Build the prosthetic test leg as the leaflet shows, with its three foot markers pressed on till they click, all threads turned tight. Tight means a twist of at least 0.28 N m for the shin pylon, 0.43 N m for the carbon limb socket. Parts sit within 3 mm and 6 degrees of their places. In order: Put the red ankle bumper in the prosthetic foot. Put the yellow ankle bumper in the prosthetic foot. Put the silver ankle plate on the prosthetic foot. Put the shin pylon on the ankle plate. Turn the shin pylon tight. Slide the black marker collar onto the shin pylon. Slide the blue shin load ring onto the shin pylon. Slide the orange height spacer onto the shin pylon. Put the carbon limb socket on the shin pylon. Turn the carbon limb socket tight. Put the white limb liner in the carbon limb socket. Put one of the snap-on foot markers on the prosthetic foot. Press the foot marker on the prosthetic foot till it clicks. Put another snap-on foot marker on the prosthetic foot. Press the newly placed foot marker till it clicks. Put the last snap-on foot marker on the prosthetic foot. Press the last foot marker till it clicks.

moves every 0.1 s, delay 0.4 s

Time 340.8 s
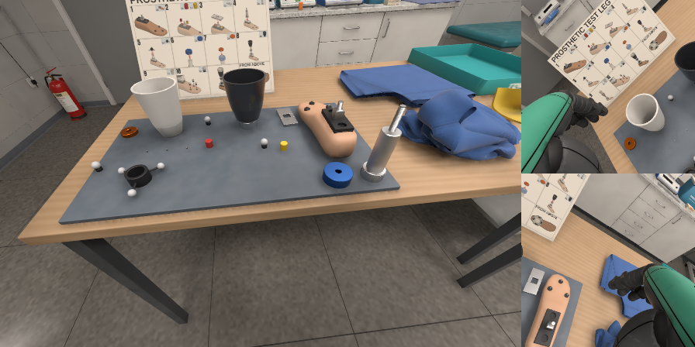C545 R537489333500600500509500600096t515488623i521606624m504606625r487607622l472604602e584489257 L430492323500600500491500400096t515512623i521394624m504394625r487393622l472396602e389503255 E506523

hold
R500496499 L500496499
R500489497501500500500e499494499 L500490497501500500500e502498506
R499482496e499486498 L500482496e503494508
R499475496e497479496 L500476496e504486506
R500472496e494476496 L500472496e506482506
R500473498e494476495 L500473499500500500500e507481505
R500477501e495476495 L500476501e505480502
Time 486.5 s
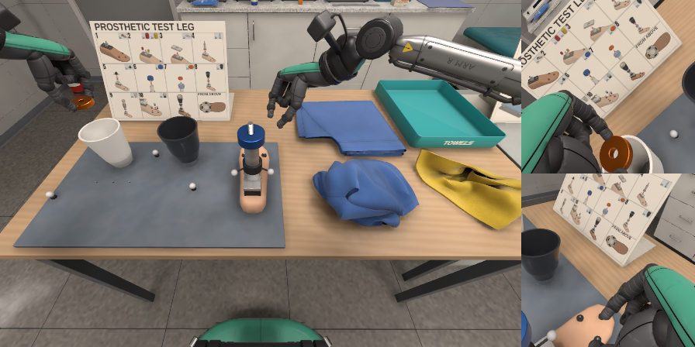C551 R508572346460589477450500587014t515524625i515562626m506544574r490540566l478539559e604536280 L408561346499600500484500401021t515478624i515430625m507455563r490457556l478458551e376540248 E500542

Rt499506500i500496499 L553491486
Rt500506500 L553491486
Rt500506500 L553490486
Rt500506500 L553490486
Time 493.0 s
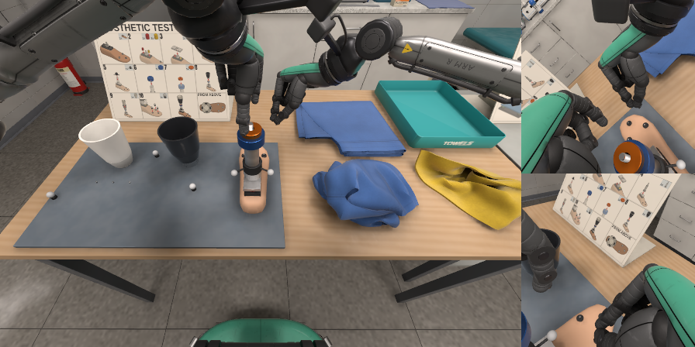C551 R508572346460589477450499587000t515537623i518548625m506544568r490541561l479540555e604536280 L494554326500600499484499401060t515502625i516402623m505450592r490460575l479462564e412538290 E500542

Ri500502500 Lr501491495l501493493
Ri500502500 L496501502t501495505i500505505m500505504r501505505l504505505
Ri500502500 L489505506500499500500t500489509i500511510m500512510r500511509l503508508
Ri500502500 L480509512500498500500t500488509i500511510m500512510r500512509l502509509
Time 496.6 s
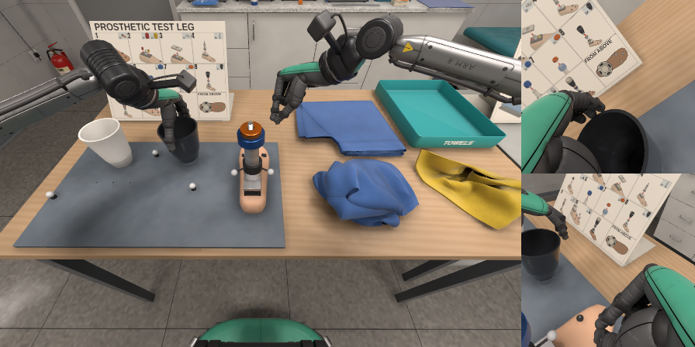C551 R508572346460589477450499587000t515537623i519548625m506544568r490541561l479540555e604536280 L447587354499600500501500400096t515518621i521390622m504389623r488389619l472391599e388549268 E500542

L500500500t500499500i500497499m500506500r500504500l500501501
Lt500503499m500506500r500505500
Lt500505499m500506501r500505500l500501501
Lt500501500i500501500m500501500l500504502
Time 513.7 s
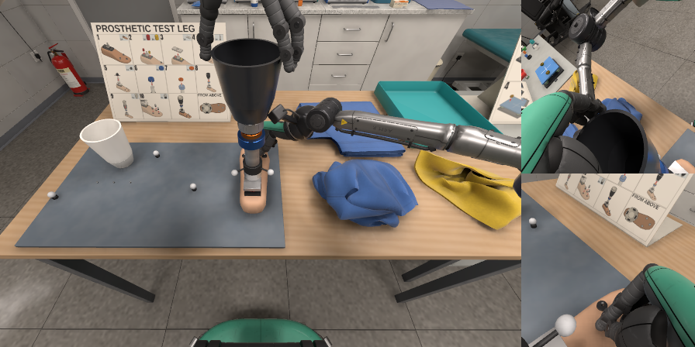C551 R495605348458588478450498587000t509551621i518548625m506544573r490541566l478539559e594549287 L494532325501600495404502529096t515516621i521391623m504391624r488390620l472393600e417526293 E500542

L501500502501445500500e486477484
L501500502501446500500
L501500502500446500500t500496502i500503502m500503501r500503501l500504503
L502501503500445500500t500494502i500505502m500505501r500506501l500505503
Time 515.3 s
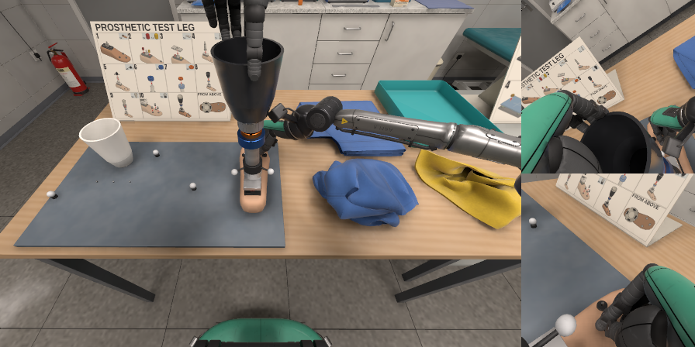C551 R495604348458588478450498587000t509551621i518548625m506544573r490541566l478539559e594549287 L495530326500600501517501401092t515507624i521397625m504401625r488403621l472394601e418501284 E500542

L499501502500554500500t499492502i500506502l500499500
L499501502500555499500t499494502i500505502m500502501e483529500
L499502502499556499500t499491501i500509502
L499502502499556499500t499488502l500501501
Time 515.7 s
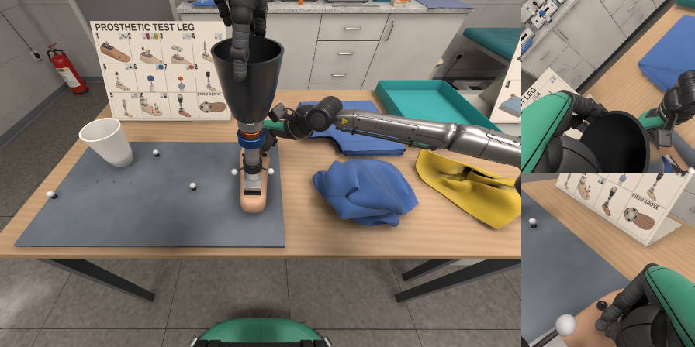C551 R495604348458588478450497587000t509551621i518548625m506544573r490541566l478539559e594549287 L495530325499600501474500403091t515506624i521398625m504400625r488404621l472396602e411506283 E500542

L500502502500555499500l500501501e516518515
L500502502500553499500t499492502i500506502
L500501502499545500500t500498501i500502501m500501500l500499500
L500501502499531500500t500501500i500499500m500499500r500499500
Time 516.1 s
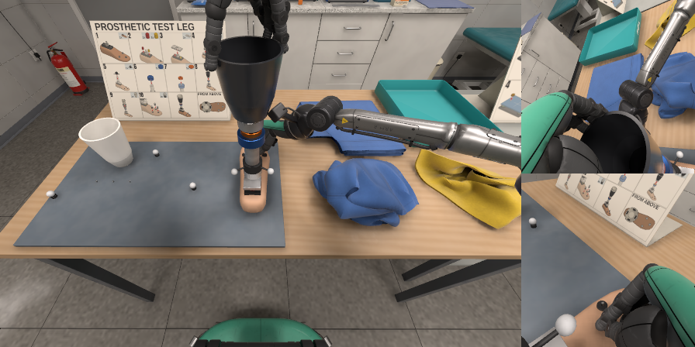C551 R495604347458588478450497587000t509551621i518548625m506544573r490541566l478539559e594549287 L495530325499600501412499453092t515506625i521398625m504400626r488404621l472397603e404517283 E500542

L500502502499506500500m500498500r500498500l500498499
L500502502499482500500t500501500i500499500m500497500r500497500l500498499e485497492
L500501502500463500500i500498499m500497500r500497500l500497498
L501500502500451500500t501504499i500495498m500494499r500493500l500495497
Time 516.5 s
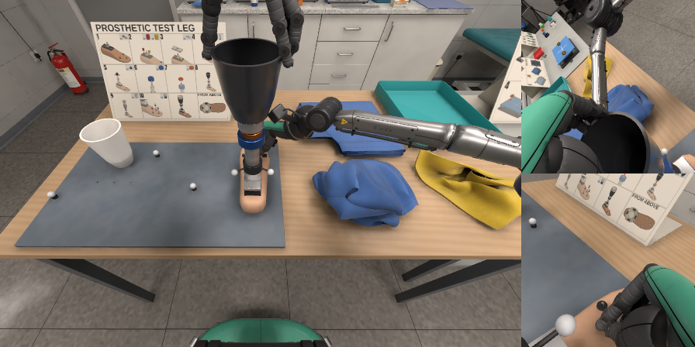C551 R495604348458588478450498587000t509551621i518548625m506544573r490541566l478539559e594549287 L494531325499600501402499521094t515508624i521397625m504400626r488404621l472398603e413524290 E500542

L501500501500446500500t501506497i500493496m500493498r500490499
L502501501500445500500t500505498i500496498r500491498e487478485
L502500502500446500500i500500499l500499499
L501500503501446500500t500492503i500503502m500503501r500502501l500505503
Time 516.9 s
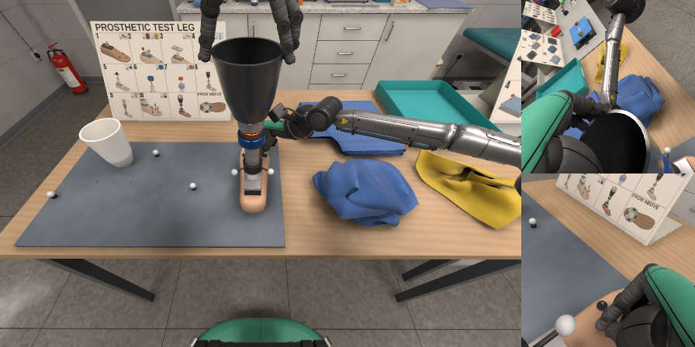C551 R495604348458588478450498587000t509551621i518548625m506544573r490541566l478539559e594549287 L495531325499600501401499488096t515510624i521395624m504397626r488400621l472395602e410522288 E500542

L501501503501445500500t500490503i500508504m500505502r500509502l500507504e520470500
L501500503501447500500i500510503r500510502l500505503
L501500503500456501500t500499500i500505502m500504500r500504500
L501500503500469501500t501506498i500497499m500504500r500502500
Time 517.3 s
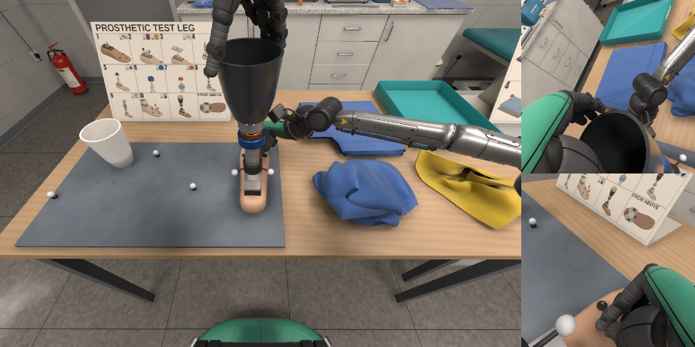C551 R495604348458588478450498587000t509551621i518548625m506544573r490541566l478539559e594549287 L495531325499600500440499420096t515515622i521391622m504391624r488390620l472393601e404514282 E500542

L501500503500494501500m500504500e506494500
L500501502500518501500t501500500i500505501m500499500r500504500l500502501
L499501501499537500500t500489503i500510502m500504500r500501500l499500500
L499501500499549500500t500485504i500513501m500505500r500506500l500505502
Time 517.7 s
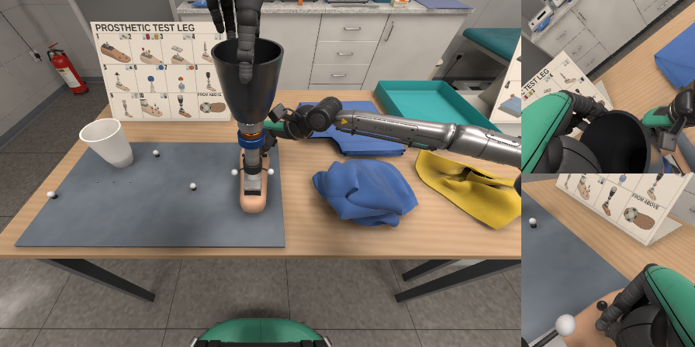C551 R495604348458588478450498587000t509551621i518548625m506544573r490541566l478539559e594549287 L495531326500600501506501400096t514509624i521397625m504397625r488399622l472400605e413503283 E500542

L500502499500555500500t500488503i500511501e475527496
L500502500500555500500
L499501501500555499500
L499501501500555498500t501492502i500506501r500501500
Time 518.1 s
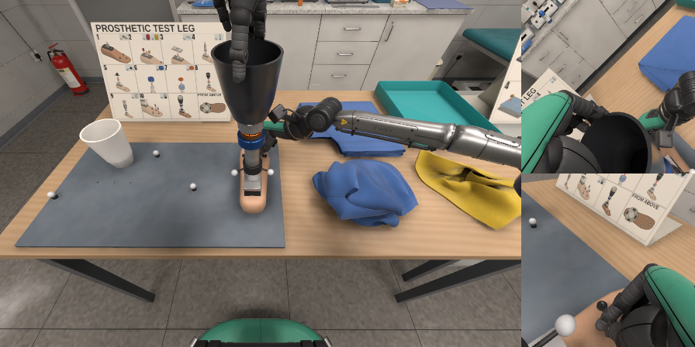C551 R495605348458588478450498587000t509551621i518548625m506544573r490541566l478539559e594549287 L495531326500600500474500403094t515509624i521399626m504400625r488402622l472401605e411506283 E500542

L499501502500555498500t501493502
L499501502499553499500t501495501i500504500m500502500e523514517
L499501502500545499500t500498500i500501500m500501500
L500501502500531498500t499500500i500499500m500499500r500499500l500499500
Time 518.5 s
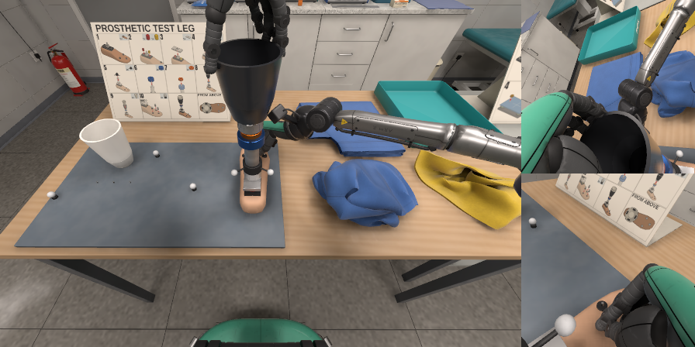C551 R495605348458588478450498587000t509551621i518548625m506544573r490541566l478539559e594549287 L495531325498600501412499453091t515508624i521402625m504401625r488407622l472405607e404517283 E500542

R502512499 L500500502500506499500t499501500i500499501m500498500r500498500l500498500
L499501502500482500500t499502500i500499501m500498500r500497500
L499501501500462500500t500502499i500499500m500497500r500496500l500498499e473492484
L500501501500450499500t501505498i500495498m500493499r500492500l500494497
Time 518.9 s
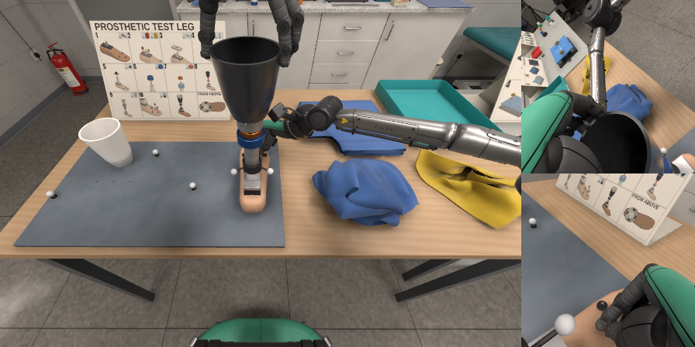C551 R495604347458588478450498587000t509551621i518548625m506544574r490541566l478539559e594548286 L494531325499600501402499522092t516509624i521401625m503401625r488407622l472405607e413522290 E500542

L501500502500446499500t501506497i500492496m500492498r500486498l500491495
L501501503500445500500t500503499i499493497r500489498l500493496
L502500503500445500500i500497499l499493496e499473490
R502513499 L502500502500445500500t500497501i500502501m501502501r500507501l499501501
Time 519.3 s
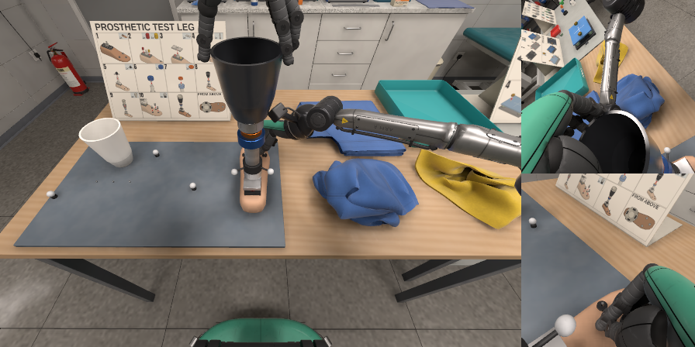C551 R495604347458588478450498587000t509551621i518548625m506544574r490541566l478539559e594549287 L494531325499600501401499488096t514511623i521397625m503398625r488403622l473404607e409522288 E500542

L502500502501446500500t500494502i500508504m501508502r500509502l499502501
L501500503501447501500t500495502i500510503m500509502e528470503
L501500504501455501500i500504502m500503501
L501500503501469501500t500498501i500502501m500503500r500501500
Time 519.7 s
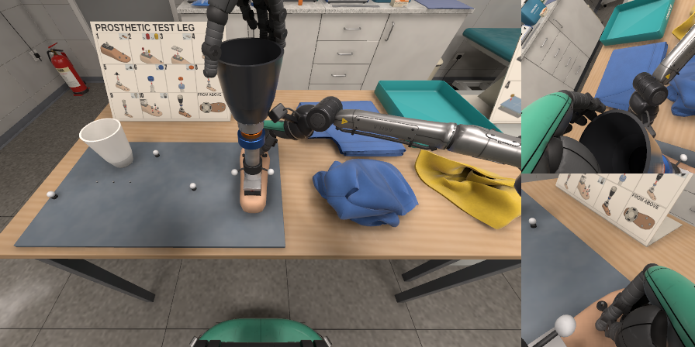C551 R495604348458588478450498587000t509551621i518548625m506544574r490541566l478539559e594549287 L495531325500600500440500420096t515515622i521390622m503391623r488391620l473398603e404513282 E500542

L500501502500494500500t501501500i500502501m500501500r500502500l500498499
L499501502499518500500t501497501i500506501m500502500r500505500l499500500
L499502501499538501500t500492502i500508501m500502500e475517495
L499501501500550500500t499488502i500507501m500503500
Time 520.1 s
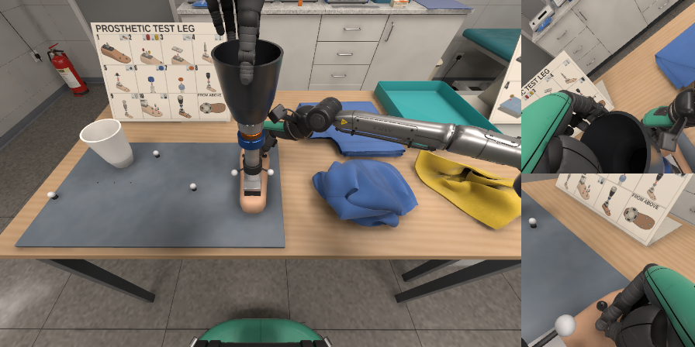C551 R495605348458588478450498587000t509551621i518548625m506544574r490541566l478539559e594549287 L495531326500600501506501400096t514511623i521397625m504398625r488399622l473403606e414502283 E500542

L499501501500554499500t498489502
L499501502500555499500t498488502i500509501m500506500r500504500l500501501
L499500502500555499500t497491502i500509501m500505500e493525505
L499500502500555499500t498494502i500507501r500501500
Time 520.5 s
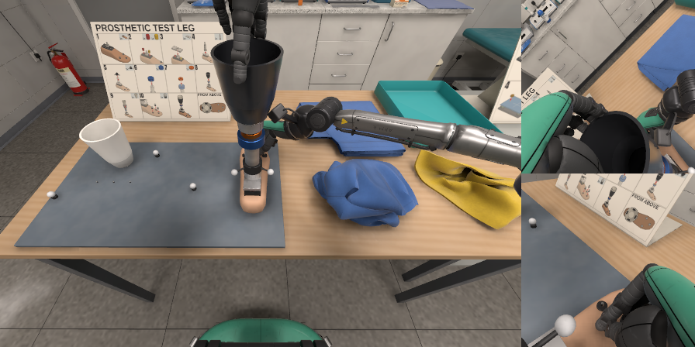C551 R495604348458588478450498587000t509551621i518548625m506544574r490541566l478539559e594549287 L495531325499600500474500404094t516509624i521400625m504401625r488404622l472405607e411504282 E500542

L499500502500555499500t498495501i500504500m500503500
L499500503500554499500t499496501i500502500m500502500
L499500503500545499500t500498500i500501500m500501500e527508517
L500500502499531499500t499500500i500500501m500499500
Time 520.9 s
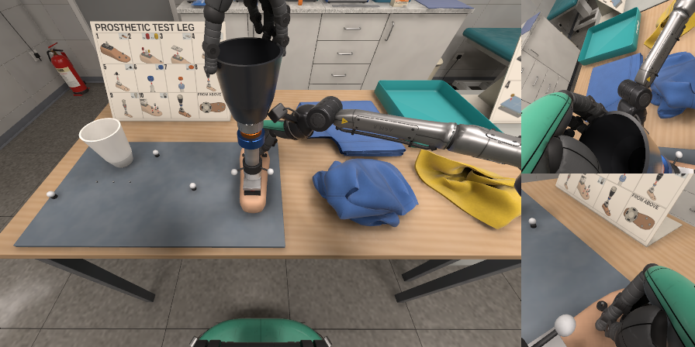C551 R495604348458588478450498587000t509551621i518548625m506544574r490541566l478539559e594549287 L495531325499600500412499452092t516509624i521402625m504402625r487406622l472407608e404516283 E500542

L500500502499507499500t499501500i500499501r500499500l500499499
L500500502500483500500t499502500i500499500m500498500r500498500l500498499
L500500502500463500500t500501500i500498500m500497500r500497500e475491485
L500501502500451500500t500504498i499496499m500493500r500492500l500496499
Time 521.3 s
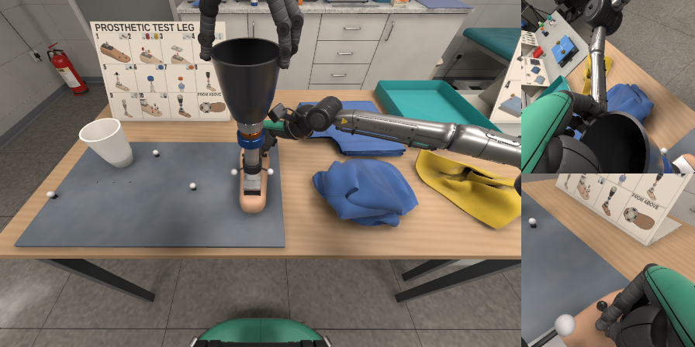C551 R495604348458588478450498587000t509551621i518548625m506544574r490541566l478539559e594549287 L494531325499600501402499521093t516510624i521401625m504401625r487405622l472407608e412523290 E500542

L500501502500446500500t500505498i499491497m500491499r500487498l500492496
L501500502500445499500t500503498i499493497r500489498l500489494
L502500502500445499500i500496498e497475489
L502501503500446500500t500496502i500504502m500504501r500506501l500499500
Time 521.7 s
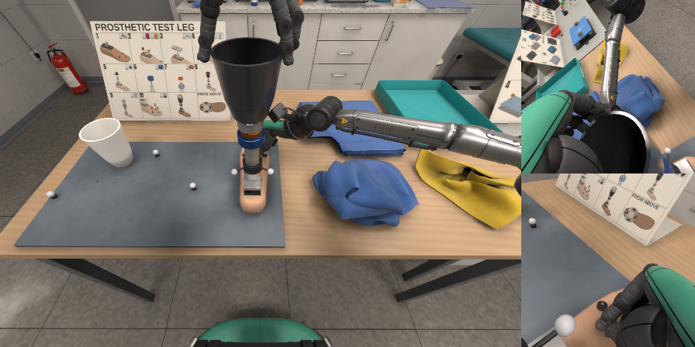C551 R495604348458588478450498587000t509551621i518548625m506544574r490541566l478539559e594549287 L495531325499600501401499488096t515512623i522397625m504398625r487403622l472405607e409521288 E500542

L502501503500446501500t499492503i500506503m500506501r500510502l500504502
L501500503500447501500l500505503e529469503
L501500503501456501500t500497501i500505501m500505500l500503502
L500500503501467501500t501504499i500499500m500501500
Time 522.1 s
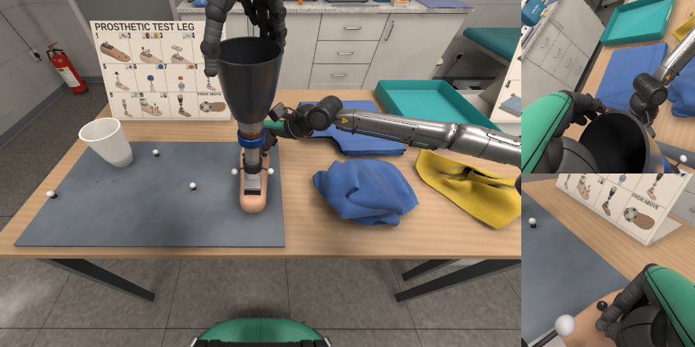C551 R495604348458588478450498587000t509551621i518548625m506544574r490541566l478539559e594549287 L495531325500600500440500420096t516515621i521390622m504391624r487391620l472393601e404513281 E500542

L500501502500482501500t501499500i500501500m500501500
Lt501493502i500502501m500501501
L500501502499499500500t500485503i500509502m500507500
Lt500487503i500508502m500507500r500505500l500505502
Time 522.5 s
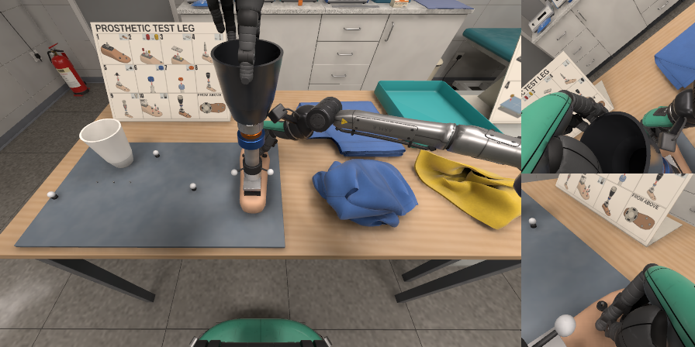C551 R495605348458588478450498587000t509551621i518548625m506544574r490541566l478539559e594549287 L495531326500600501506501400096t514509624i521397625m504398625r487400622l472400605e413502282 E500542

hold
L500501503500500501500
hold
L500501502500506500500
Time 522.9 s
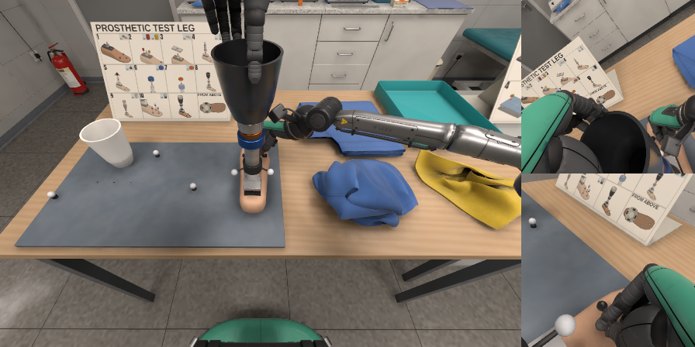C551 R495604348458588478450498587000t509551621i518548625m506544574r490541566l478539559e594549287 L495531326500600501517501401093t515507624i521399625m504400625r487401622l472400605e417500283 E500542

L500501502500517500500
L500502501500532500500e476514495
L500502501500545500500
L499501501499552499500
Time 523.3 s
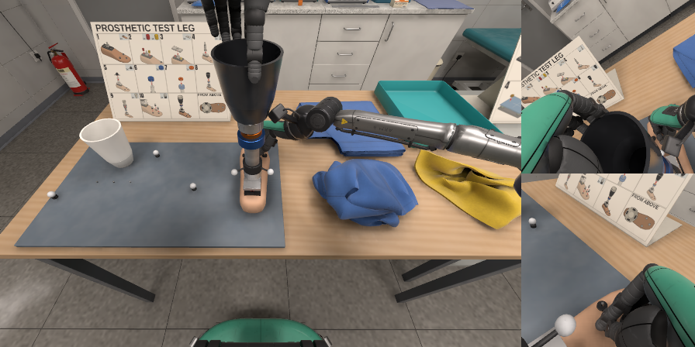C551 R495604348458588478450498587000t509551621i518548625m506544574r490541566l478539559e594549287 L495531326499600501516501401093t515508624i521399626m504401625r487405622l472405607e418499283 E500542

L499502501499555499500e477529498
L500502502500555499500
L500501502500555499500
L499502502500555499500
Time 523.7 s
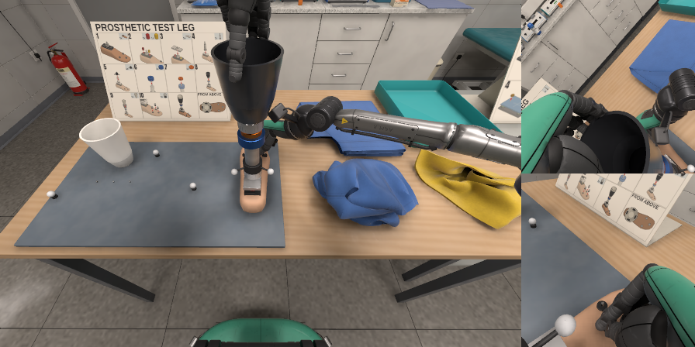C551 R495604348458588478450498587000t509551621i518548625m506544574r490541566l478539559e594549287 L495531325499600500464500407093t515508624i521399625m503400625r487405622l472405607e409505282 E500542

L500502502500555499500
L500501502499549499500t499494501i500503501m501503500e525510517
L500501502499540500500t500499500i499500500m500499500
L500501502500519500500t500501500i500499500r500499500l500499500
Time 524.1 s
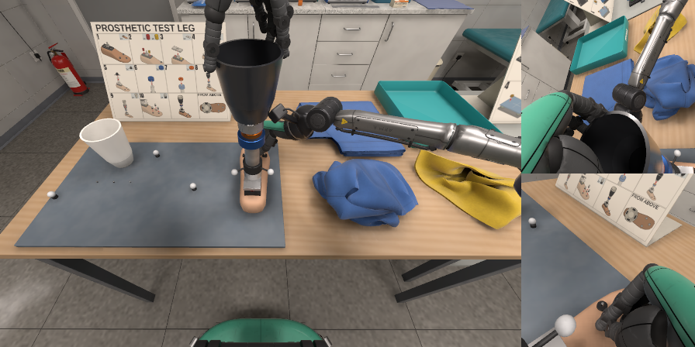C551 R495604348458588478450498587000t509551621i518548625m506544574r490541566l478539559e594549287 L495531325499600501408499462093t516508624i521399625m503400625r487405622l472405607e404517283 E500542

L500501502500493500500t500501500i500499500m500498500r500498500l500498499
L500501501500471500500t500501500i500498500m500497500r500497500l500498499
L501501501500456500500t501501500i500498499m500497500r500496500l500498499e474489483
L501501502500448500500t501506497i500494497m500492498r500489499l500493497
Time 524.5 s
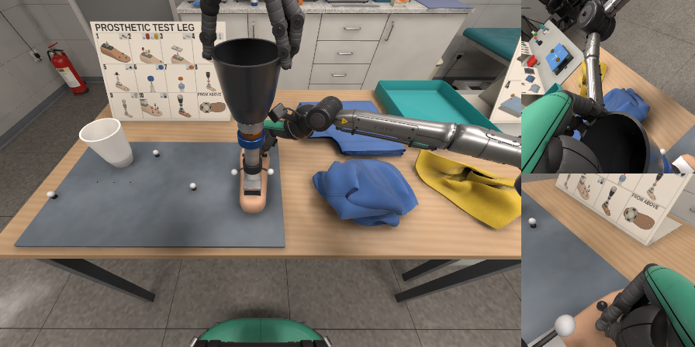C551 R495604348458588478450498587000t509551621i518548625m506544574r490541566l478539559e594549287 L494531325500600501403499525095t516509624i521398625m503400625r487405622l472405607e413522290 E500542

L500501503500445500500t500506497i500493496r500489498l499491495
L500501503500445500500t499503498i499493496r500492498l500490494
L501500503500446500500i499493496m501499500e504472492
L502500503500446500500t499495502i500505501m501505502r500505501l500501501
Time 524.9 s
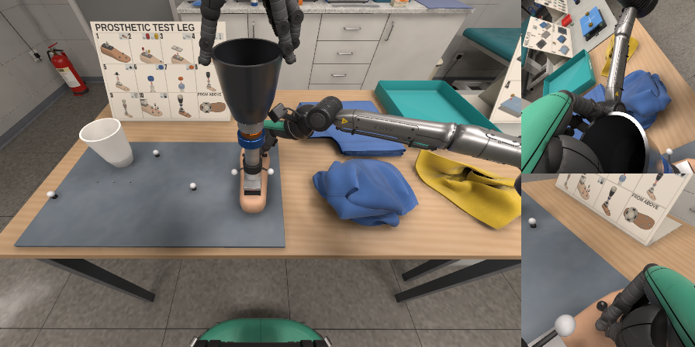C551 R495604348458588478450498587000t509551621i518548625m506544574r490541566l478539559e594549287 L495531325499600501402499478096t516511623i522396625m503396625r487401622l473404607e408520287 E500542

L502500503500445500500t500491503i500502501m500510502r500509502l500507504
L501501503501451501500t500498501i500503501m499500500r500506501l500505503e530472503
L500501503501461501500t500497501i499503501m500497499
Lt500494501i500506502m500497500
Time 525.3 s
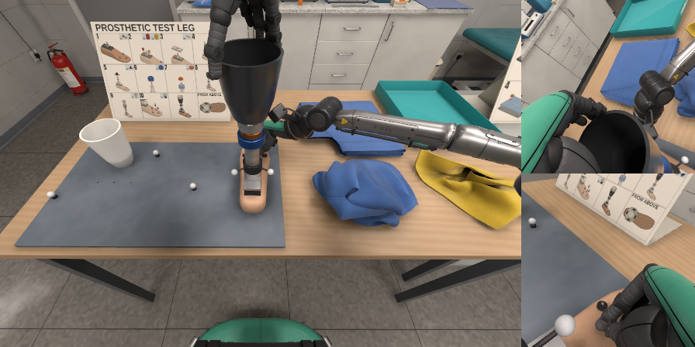C551 R495605348458588478450498587000t509551621i518548625m506544574r490541566l478539559e594549287 L495531325500600500448500414096t515515621i521392623m504390623r487391620l472393600e404511281 E500542

L499500502499506501500t500490503i500507502m501504502r500503500l500502501
L499501501499529501500t500489503i500510501m500508501r500506500l500505503
L499502501499545500500t499489503i500511501r500506500e471522495
L499502501500553500500i500509501
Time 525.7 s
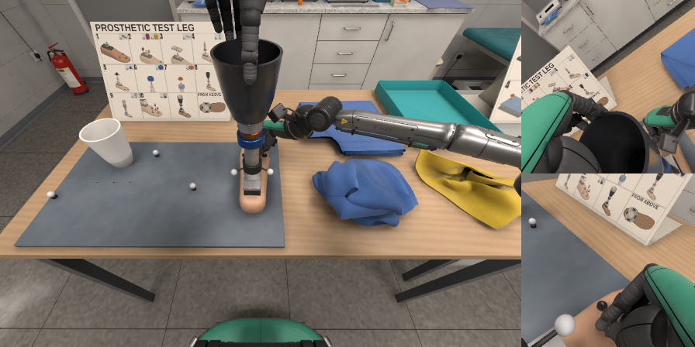C551 R495604348458588478450498587000t509551621i518548625m506544574r490541566l478539559e594549287 L495531326500600501510501401096t515509623i521397625m504393624r487398621l472399604e414500282 E500542

L499501501500555499500
L499501502500555499500
L499501502500555498500e497526508
L499501502500555498500
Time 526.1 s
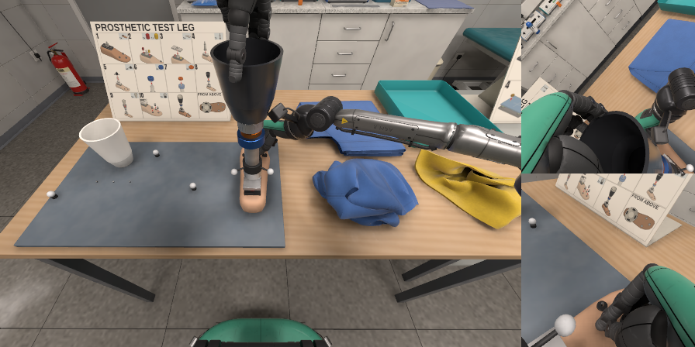C551 R495604348458588478450498587000t509551621i518548625m506544574r490541566l478539559e594549287 L495531325499600500464499407093t515508624i521401625m504399625r487404621l472403606e409504281 E500542

L499501503500556498500
L500501503500550498500t500494501i500504500m500501500
L500501503500539498500t500501500i500501500m500501500e522506513
L500501502i500499500m500499500r500499500l500499500
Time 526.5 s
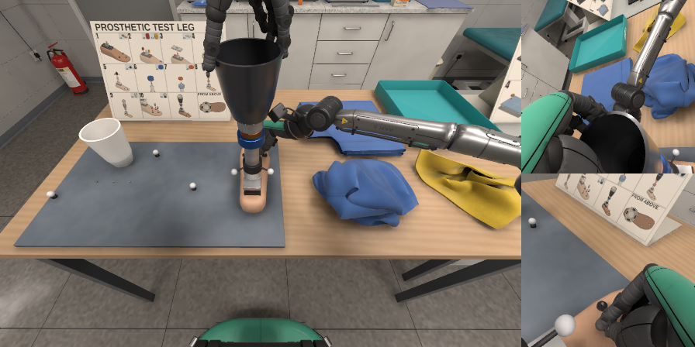C551 R495604348458588478450498587000t509551621i518548625m506544574r490541566l478539559e594549287 L495531325498600500408498461093t515508624i521401625m504399625r487405621l472404607e404516283 E500542

L500501502500494499500t499501499i500498500m500498500r500498500l500498499
L500501502499472499500t499501499i500498500m500497500r500497500l500498499
L500500502499456500500t500502499i500497500m500496500r500496500l500497498
L501500501500448500500t501507497i500492497m500493498r500492500l499490494e474485480
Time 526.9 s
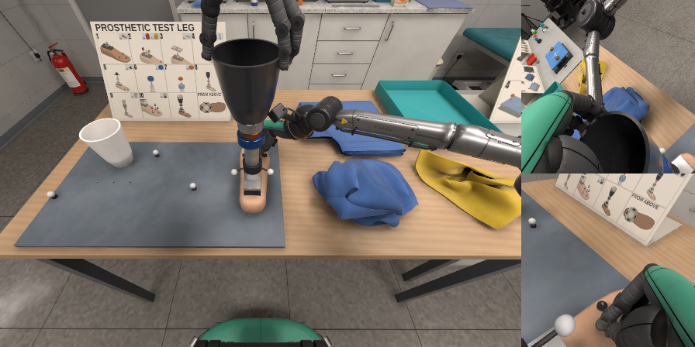C551 R495604348458588478450498587000t509551621i518548625m506544574r490541566l478539559e594549287 L494531325499600501403499525095t516510624i521400625m504399625r487405621l472404606e413522290 E500542

L501500502501445500500t500504498i499493497r500490499l499488493
L501500502500445500500i500496498m500497499r500491498l499491495
L502500502500446500500e503472491
L502501503501446500500t500496502i500506503m500505502r500503501l500504503
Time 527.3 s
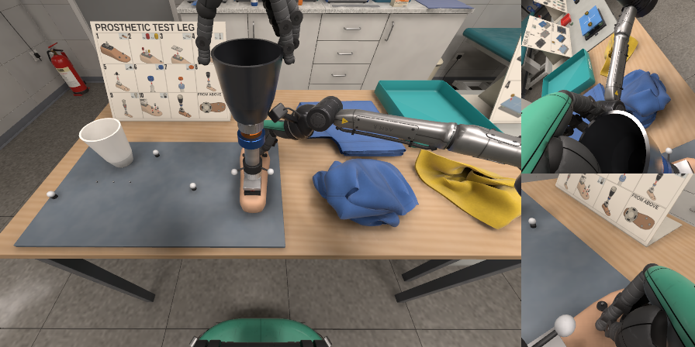C551 R495604348458588478450498587000t509551621i518548625m506544574r490541566l478539559e594549287 L495531325499600500402499478096t515511623i521395624m504395625r487401621l473403606e408520286 E500542

L501501503501445500500t500491503i500510503m500510501r500510502
L501500503500451501500t500499500i500502500m500501500r500505501l500503502e530472503
L501500503500461501500t500503500i500499500m500502501r500503500l500499499
Lt500499501i500498500m500503501r500502500l500501500
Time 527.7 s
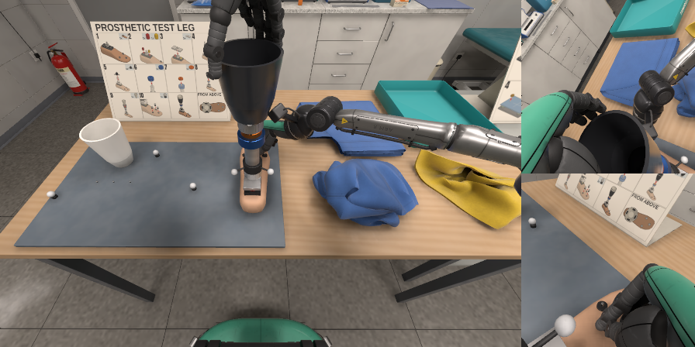C551 R495604348458588478450498587000t509551621i518548625m506544574r490541566l478539559e594549287 L495531325500600500449500414096t515515621i521391622m504391624r487390620l472393601e404510281 E500542

L500500502500506501500t500502499i500505502m500500501l500503502
L499501502500529501500t500498500i500509502m500501500
L499501501500545500500t500499501i500502501m500502500e470522495
L499501501499553500500t500497502
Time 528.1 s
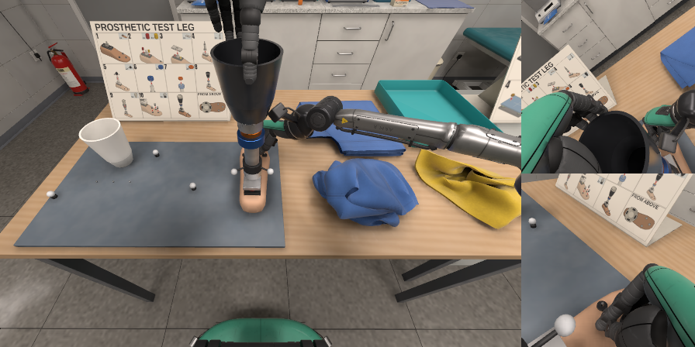C551 R495604348458588478450498587000t509551621i518548625m506544574r490541566l478539559e594549287 L495531325500600501510501401096t515513622i521394624m504396625r487398621l472398604e414499281 E500542

L499501500499555500500t500503499i500501500m500499500r500502500l500501500
L499501501500555499500t500499500i500506502m500499500r500504500l501503501
L499501502500555499500t500494501i500507502m500501500e499525507
L499501502499555499500i500506501l500501501
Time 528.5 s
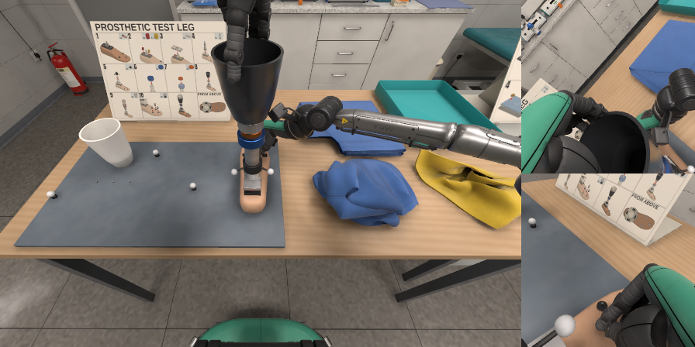C551 R495604348458588478450498587000t509551621i518548625m506544574r490541566l478539559e594549287 L495531325499600501464500407096t515511623i521397625m504399626r487400621l472401605e409504281 E500542

L499501501499555499500t499490503i500509501m500504500r500503500l500502501
L499502502499550499500t499496502i500504501m500501500r500501500l500501501
L500501503499540499500t500501500i500499500m500499500r500499500l500500499e525507515
Lt500503499m500497500r500497500l500498499
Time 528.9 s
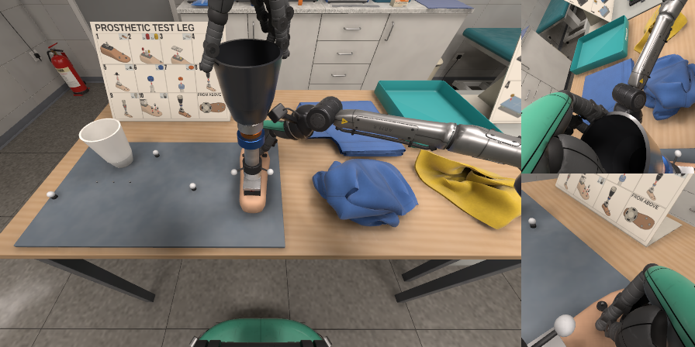C551 R495604348458588478450498587000t509551621i518548625m506544574r490541566l478539559e594549287 L495531325499600501408499462096t516511623i521398626m504400626r487403621l473403606e404516283 E500542

L500501502500493500500i500498499m500496500r500497500l500497499
R502512498 L500501501500471500500t499503498i500497499m500496500r500497500l500497499
L500500501500455500500t500503499i500496499m500497500r500497500l500497499
L500500502500448500500t500504498i500494497m500494498r500491500l500496498e475483481
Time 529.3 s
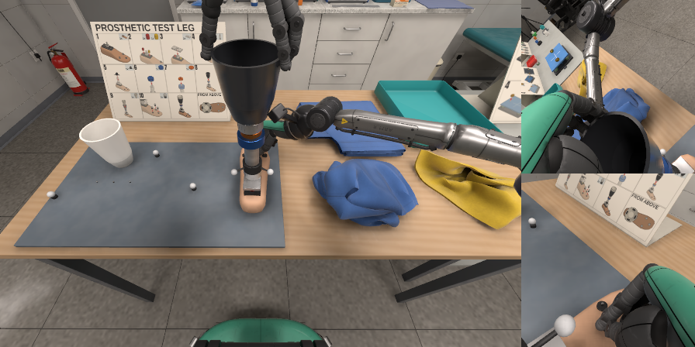C551 R495604348458588478450498587000t509551621i518548625m506544574r490541566l478539559e594549287 L494531325500600501403499525096t516511623i521398625m504400626r487404621l472404606e413521290 E500542

L501500502500446500500t500502499r500490498l500495497
L502500501500445500500i500498499l500494496
L502501502500445500500l500497498e504471491
R502513499 L501501503501445500500t500495502i500501500m500506501r500507502l499503502
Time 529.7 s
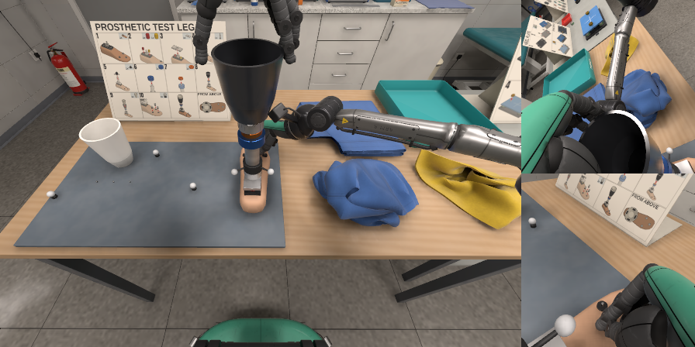C551 R495604347458588478450498587000t509551621i518548625m506544574r490541566l478539559e595549286 L495531325499600501402499478096t515515622i521394624m504395626r487400622l472400605e407520286 E500542

L501500503501445501500t500490504m500510502r500509502l499503502
L501500502500451501500t500498501i500502501m500499500r500506501l500501500e530473503
L500501503500461501500t500497500i500503501m500496499
L499501503500475501500t500498500i499503501m500496499
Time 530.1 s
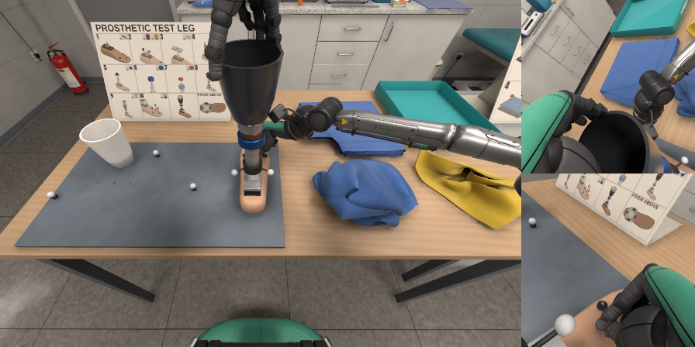C551 R495605348458588478450498587000t509551621i518548625m506544574r490541566l478539559e594549287 L495532325500600500449500414096t515516621i521394624m504391624r487391620l473397603e404510280 E500542

L499500502500489501500t500493502i499507502m500503502r500503500l499499500
L499501501500497500500t500493503
Lt500490503i499509501m500507501r500503500l499500500
Lt500489503i499511501m500506500r500505500l500503502
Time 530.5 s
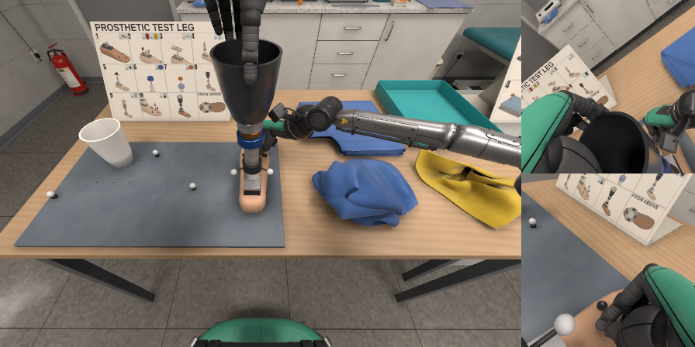C551 R495604348458588478450497587000t509551621i518548625m506544574r490541566l478539559e594549287 L495531326500600501511501401096t515510623i522397625m504393624r487399621l473402606e415498281 E500542

L500501501500507501500
L500501501500518501500t500488503
L499501501500532500500t499489502i499508501e475514495
L499501501501545499500r500502500
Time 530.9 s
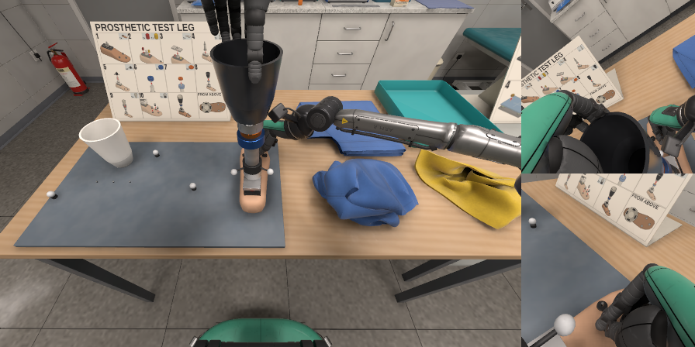C551 R495604348458588478450498587000t509551621i518548625m506544574r490541566l478539559e594549287 L495531326500600501517501401093t515508624i522399626m504399626r487402621l472402606e417497281 E500542

L499502501501553499500
L498501501501555499500e477529499
L498501502501556498500
L499501502501556498500t498492502
